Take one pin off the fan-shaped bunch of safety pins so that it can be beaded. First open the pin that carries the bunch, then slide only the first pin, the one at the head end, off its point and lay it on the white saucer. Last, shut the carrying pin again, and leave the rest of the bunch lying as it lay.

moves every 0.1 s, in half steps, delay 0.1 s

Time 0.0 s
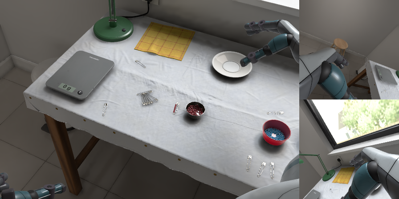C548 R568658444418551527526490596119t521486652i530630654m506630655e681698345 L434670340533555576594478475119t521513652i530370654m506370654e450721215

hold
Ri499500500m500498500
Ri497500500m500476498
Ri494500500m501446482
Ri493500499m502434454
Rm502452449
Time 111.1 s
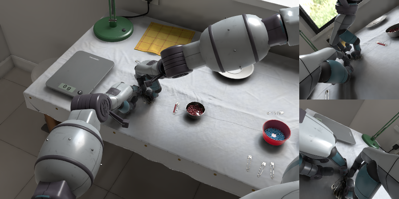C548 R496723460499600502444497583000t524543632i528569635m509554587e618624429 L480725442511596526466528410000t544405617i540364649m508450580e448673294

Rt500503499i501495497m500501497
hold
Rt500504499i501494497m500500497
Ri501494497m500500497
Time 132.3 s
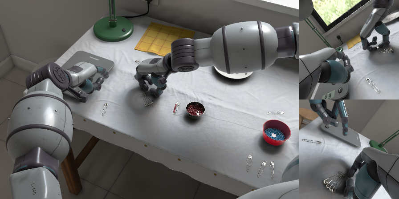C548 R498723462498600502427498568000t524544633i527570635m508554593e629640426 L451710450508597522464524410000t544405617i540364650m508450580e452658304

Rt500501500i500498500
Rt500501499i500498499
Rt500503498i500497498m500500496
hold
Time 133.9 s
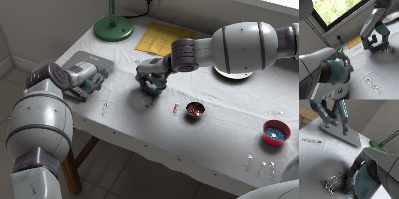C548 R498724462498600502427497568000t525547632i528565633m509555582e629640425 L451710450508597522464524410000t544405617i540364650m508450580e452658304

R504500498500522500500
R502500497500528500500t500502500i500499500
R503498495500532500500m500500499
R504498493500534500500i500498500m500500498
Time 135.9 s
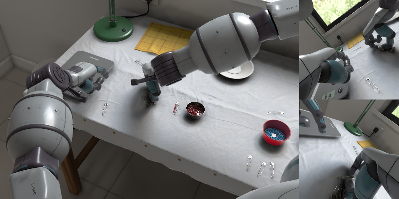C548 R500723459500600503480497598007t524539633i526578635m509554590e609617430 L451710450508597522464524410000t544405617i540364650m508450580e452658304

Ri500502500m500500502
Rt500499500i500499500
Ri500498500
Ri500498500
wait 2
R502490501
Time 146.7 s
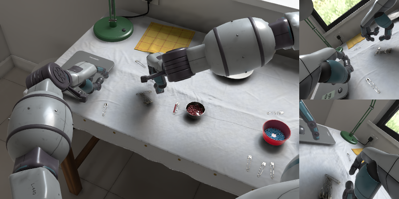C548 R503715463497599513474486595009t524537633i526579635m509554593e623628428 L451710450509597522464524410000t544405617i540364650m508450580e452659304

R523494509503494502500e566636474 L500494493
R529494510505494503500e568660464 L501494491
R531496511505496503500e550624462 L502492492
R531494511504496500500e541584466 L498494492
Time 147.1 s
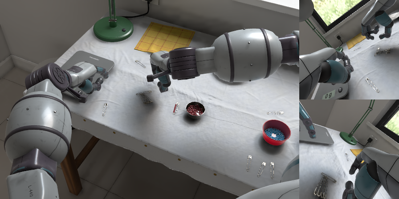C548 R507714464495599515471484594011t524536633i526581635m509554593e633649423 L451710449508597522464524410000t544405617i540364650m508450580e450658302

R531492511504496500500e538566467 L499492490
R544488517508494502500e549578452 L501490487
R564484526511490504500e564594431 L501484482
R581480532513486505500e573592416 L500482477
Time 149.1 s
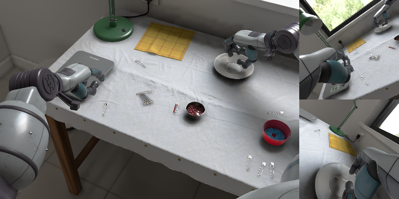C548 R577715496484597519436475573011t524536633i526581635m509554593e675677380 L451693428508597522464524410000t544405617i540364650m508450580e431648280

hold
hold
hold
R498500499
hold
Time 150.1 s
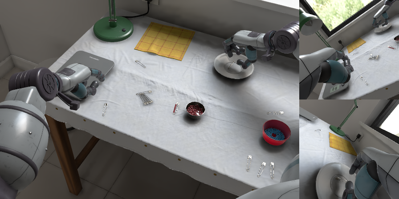C548 R577716495485597517435477572010t524536633i526580635m509554593e675676381 L451693427508597522464524410000t544405617i540364650m508450580e431648280

R490506494488488488500t500501500i500498500m500500501
R490506494488488488500t500499500i500499500m500500501
R491506495488488488500t500501500i500498500m500500499
R492508498490492489500t500501501i500499501m500500501
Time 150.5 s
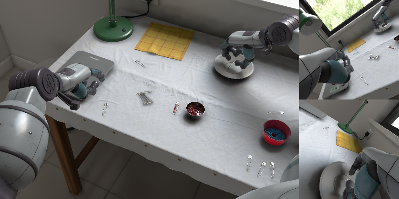C548 R575717494492599508427489568007t524538633i526578635m509554593e672671387 L451693428508597522464524410000t544405617i540364650m508450580e431648280

R496512500492496493500t500501500i500499500m499500500
R498514499494500494500t500503499i501497499m500500498
R500512500496500495500t500501500i500501500m500500501
R500506500498500496500i500501500m500500501
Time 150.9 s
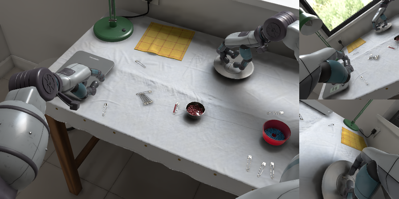C548 R574720493498600502424497565005t524539633i527576635m508554592e670668391 L451693428508597522464524410000t544405617i540364650m508450580e431648280

hold
hold
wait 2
R503500499
R507500497
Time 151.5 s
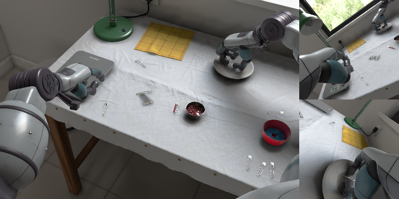C548 R574720493500600500424499565005t525540633i527577635m508554593e670667392 L451693428508597522464524410000t544405617i540364650m508450580e431648280

R508500495e507498492
R509500493e507498492
R509500493e507498492
R508500495
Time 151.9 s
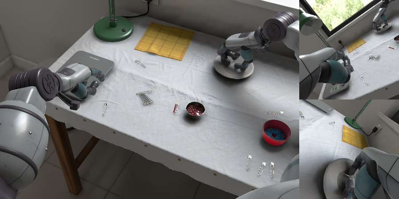C548 R576720492500600501424499565005t525540633i527577635m508554593e671667391 L451693428508597522464524410000t544405617i540364650m508450580e431648280

R508500495
R508500495
R508492495
R505482496
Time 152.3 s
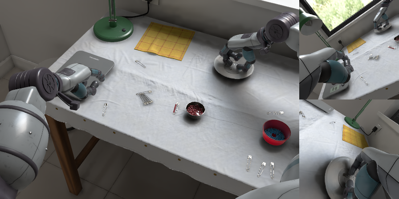C548 R578720491500600501424499565005t525540633i527577635m508554593e672667389 L451693428508597522464524410000t544405617i540364650m508450580e431648280

R505478499504502505500
R506476501507506509500
R511478502510508511500
R509480501510506511500
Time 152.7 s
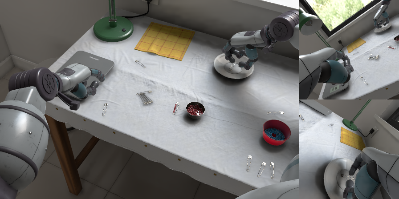C548 R579716491497600503426495567005t525540633i527577635m508554593e673669386 L451693428508597522464524410000t544405617i540364650m508450580e431648280

R506488501507504509500
R502496501502502504500
hold
hold
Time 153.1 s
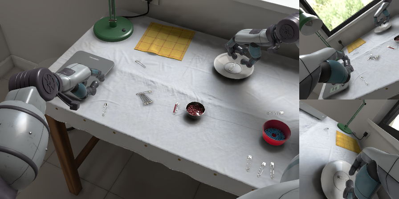C548 R580713491491599508428488569005t525540633i527577635m508554593e675672383 L451693427508597522464524410000t544405617i540364650m508450580e431648280

R494474487504502505500t500498500i500502500
R488448477509504508500t500494500i499505500
R484436472511504509500t500491500i499508500e514506476
R479440469508504510500t500489501i499510500
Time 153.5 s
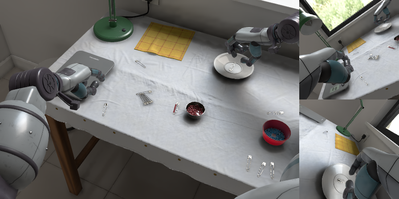C548 R578708489488599511430484569008t524538633i526579635m508554593e677673380 L451693428508597522464524410000t544405617i540364650m508450580e431648280

R473450463507506509500t500489500i499511500
R465460458508506507500t498489506i498511506
R460466453508506507500t496489512i497509511
R458470449506508506500i498504508
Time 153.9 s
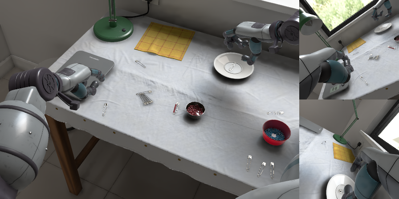C548 R573697482483597518434475571028t524525634i525592637m508554593e679675376 L451693428508597522464524410000t544405617i540364650m508450580e431648280

R458470449506508506500t499496505i499503505
R457470451506506506500t498500501i499502502
R459470452506506506500t498500500e497508498
R462472454504506505500t501500500e497506501
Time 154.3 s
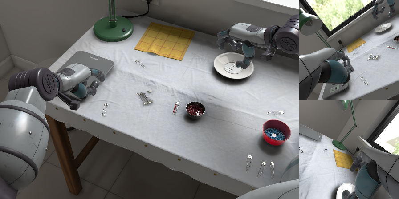C548 R564690471480595524439469573039t521517645i522599646m508554593e679678373 L451693428508597522464524410000t544405617i540364650m508450580e431648280

R475482471e499504502
R490494489502500501500
hold
hold
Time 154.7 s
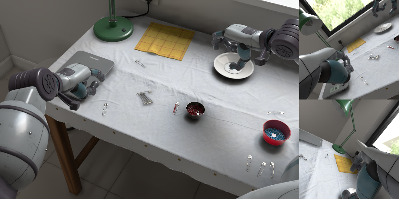C548 R558686465479594527442466574039t522517645i522599647m508554593e678679374 L451693427508597522464524410000t544405617i540364650m508450580e431648280

hold
hold
hold
hold
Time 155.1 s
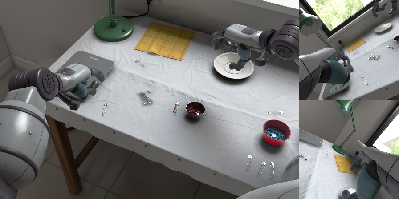C548 R558686465479594527442466574039t522517645i522599647m508554593e678679373 L451693427508597522464524410000t544405617i540364650m508450580e431648280

hold
hold
hold
hold
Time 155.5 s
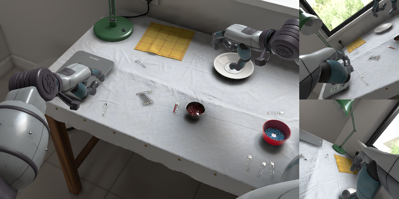C548 R558686465479594527442466574039t522517645i522599647m508554593e678679373 L451693427508597522464524410000t544405617i540364650m508450580e431648280

done
